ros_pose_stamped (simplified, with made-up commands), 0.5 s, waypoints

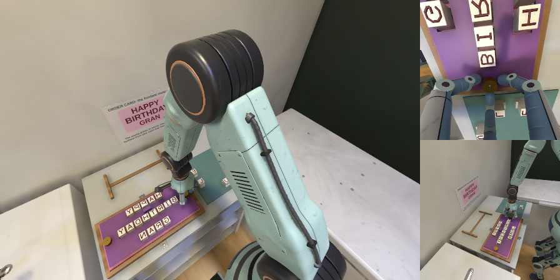R 368 61 864, 0 0 -100, 81 -58 0, 33, tips 0 -27 145, 21 12 145, -19 11 145. Base. Camera 37 165 1544, 56 -39 -73, -57 -82 0
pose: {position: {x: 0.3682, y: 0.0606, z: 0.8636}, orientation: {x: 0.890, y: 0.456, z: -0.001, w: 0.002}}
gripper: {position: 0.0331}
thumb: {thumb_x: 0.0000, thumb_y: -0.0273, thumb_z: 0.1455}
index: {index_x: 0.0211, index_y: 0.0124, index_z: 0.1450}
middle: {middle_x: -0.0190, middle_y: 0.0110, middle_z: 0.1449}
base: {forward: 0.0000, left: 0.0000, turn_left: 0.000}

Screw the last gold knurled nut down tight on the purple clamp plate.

pose: {position: {x: 0.3683, y: 0.0605, z: 0.8634}, orientation: {x: 0.890, y: 0.456, z: -0.001, w: 0.002}}
gripper: {position: 0.0489}
thumb: {thumb_x: 0.0000, thumb_y: -0.0307, thumb_z: 0.1477}
index: {index_x: 0.0280, index_y: 0.0165, index_z: 0.1474}
middle: {middle_x: -0.0283, middle_y: 0.0164, middle_z: 0.1476}
